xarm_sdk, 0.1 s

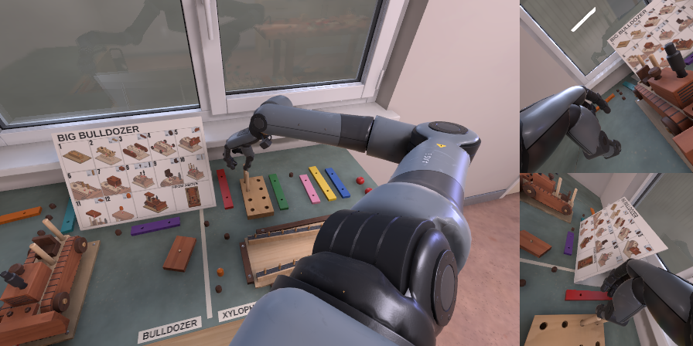R 456 -527 151, 1 0 -100, 96 27 1, 24, tips 17 26 123, 25 67 125, 6 67 125, -13 40 66. L 742 122 126, 24 -24 -94, -68 65 -34, 35, tips 17 -11 123, 27 -81 125, 6 -44 75, -13 -41 67. Base. Head -58 42. Camera 94 -71 638, 40 -63 -67, -85 -53 0
right.set_servo_cartesian([455.5, -527.0, 150.9, 179.3, 0.3, 106.0])
right.set_gripper_position(212)
right.move_thumb(16.8, 26.4, 123.4)
right.move_index(25.3, 66.8, 124.6)
right.move_middle(5.6, 67.0, 124.7)
right.move_ring(-13.1, 40.0, 66.1)
left.set_servo_cartesian([741.7, 122.3, 126.5, -160.3, -0.3, -133.5])
left.set_gripper_position(307)
left.move_thumb(17.2, -10.9, 123.2)
left.move_index(26.6, -80.6, 125.0)
left.move_middle(5.6, -43.7, 74.5)
left.move_ring(-13.1, -40.6, 66.9)
base.move(0.0, 0.0, 0.0)
head.move(-57.9, 41.9)

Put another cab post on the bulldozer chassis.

right.set_servo_cartesian([446.2, -547.1, 148.4, 179.7, 0.4, 104.7])
right.set_gripper_position(216)
right.move_thumb(16.9, 26.2, 123.4)
right.move_index(24.9, 66.9, 124.6)
right.move_middle(5.6, 67.4, 124.7)
right.move_ring(-13.2, 40.0, 65.9)
left.set_servo_cartesian([741.9, 122.6, 126.2, -160.3, -0.3, -133.5])
left.set_gripper_position(311)
left.move_thumb(16.8, -10.4, 123.2)
left.move_index(26.2, -80.2, 124.9)
left.move_middle(5.6, -43.3, 74.9)
left.move_ring(-13.2, -40.6, 67.0)
base.move(0.0, -0.2, 0.0)
